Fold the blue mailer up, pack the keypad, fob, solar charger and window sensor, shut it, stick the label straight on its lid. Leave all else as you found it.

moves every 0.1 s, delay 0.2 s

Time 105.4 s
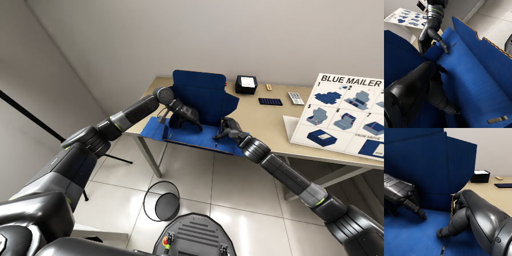C549 R531619355439566543531470590063t515495624i514604624m506544575r490540566l478540559e606607256 L499623361504599514402501519069t516512622i516399625m506456575r490460566l478461560e417585311 E510543

R498505500i503499501 Ll501500500
R498508500i503496502
R498511499t497498499i502493502
R497511499t495498499i501491503
Rt493498499i500490503
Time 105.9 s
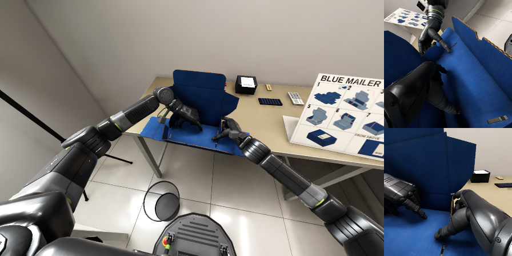C549 R531619356438565543531469590069t518491624i517607623m506544575r490540566l478540559e606607256 L499623361504599514402501519069t516512622i516399625m506456575r490460566l479461560e417585311 E510543

Rt491498499i499490503
Rt490498499i499488503
Rt489498498i500488503
Rt488498498i500488503 Ll500501500
Rt487499498i500488503
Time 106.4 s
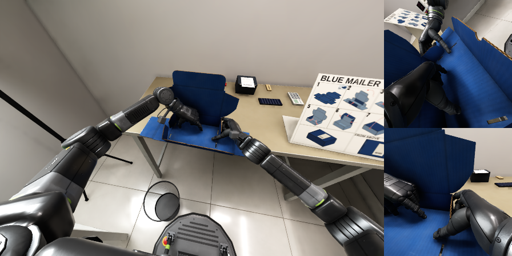C549 R531620356438565543531470590067t521491624i516602625m506544575r490540566l478540559e606607256 L499623361504599514402501519069t515512622i515399625m506456575r490460566l479461560e417585312 E510543

hold
Rt487502499
Rt486504499
Rt487506500
Rt486507500
R497509499t487506500 Ll499500500
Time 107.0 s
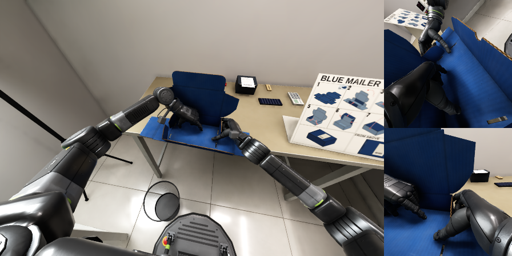C549 R531619356438565544532470590068t519490623i514602625m506544575r490540566l478540559e606608256 L499623361504599515402501519069t515512622i515399625m506456575r490460566l479461560e417585312 E510543

R497504500t485506500 Li501509502
R497499500i502488503 Ll500499500
R497499501
R497501502i503491502
R497504501t492503499
R497507500t493503500i504495501
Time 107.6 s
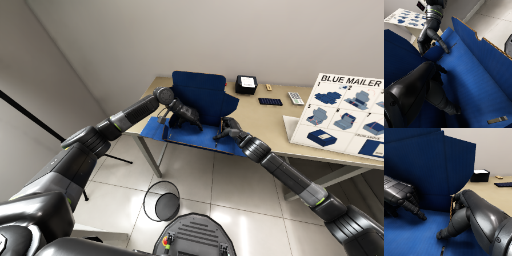C549 R531618356438566543532471590062t513493624i514597626m506544575r490540566l478540559e606607256 L499623360504599515402501519069t515512622i515399625m506456575r490460566l479461559e417585311 E510543

R497510500
R496512500t493503500i503497501 Ll499500501
R496512500
hold
Ll500500501
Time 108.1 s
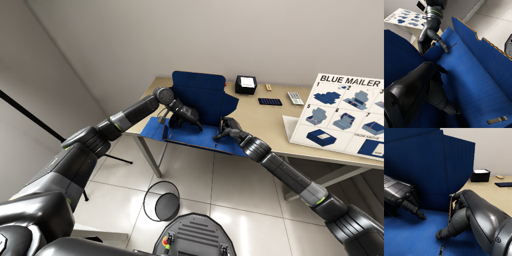C549 R531619357437566542531471591061t516494624i516596626m506544575r490540566l478540559e606607257 L498623361504599515402501519069t515512622i515399625m506456575r490460566l479461559e416585312 E510543

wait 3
Rt491503500i500494501
Rt491501499i500496500
Rt491500499i500498500
Ll501500500
hold
Ri500498501
Ri500497501
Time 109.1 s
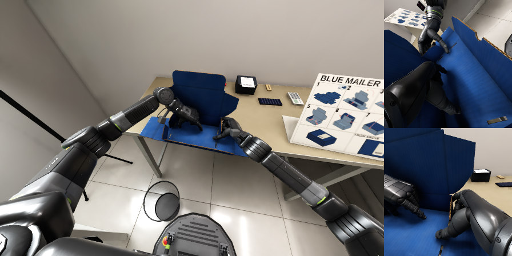C549 R531619356437566542530471591061t516494624i516597626m506544575r490540566l478540559e607606257 L499623361504599514402501519069t515512622i515399625m506456575r490460566l479461560e417585312 E510543

Ri500496501
Ri501495501
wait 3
Rt490501499
Ll500500499
Ri500496501 Li501509502
Ll499500500
Ri500495501
Ri501495501
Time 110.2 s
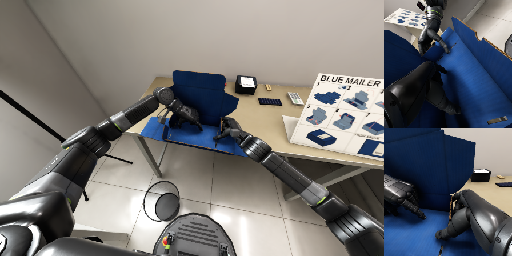C549 R531619356437566542530471591061t516494623i515597626m506544575r490540566l478540559e607606257 L499623361504599514402501519069t515512622i515399625m506456575r490460566l479461559e417585312 E510543

hold
hold
hold
Ll501500500
hold
hold
hold
Ri501495501
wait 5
Ri502495501 Ll499501501
hold
hold
Ri501496501
